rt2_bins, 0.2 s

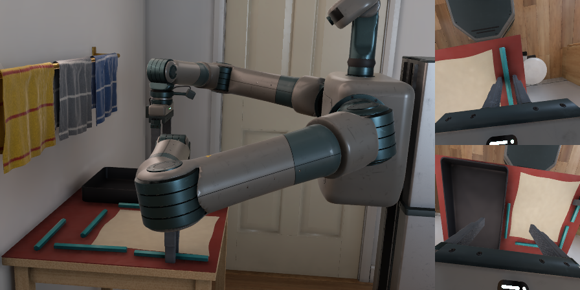R 580 -165 162, 0 0 -100, 0 100 0, 128. L 482 153 12, 0 0 -100, 0 100 0, 30. Base. Camera 272 1220 539, 10 -97 -23, -99 -11 3

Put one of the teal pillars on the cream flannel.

0 128 128 128 128 128 128 0 129 128 128 127 127 128 196 128 128 128
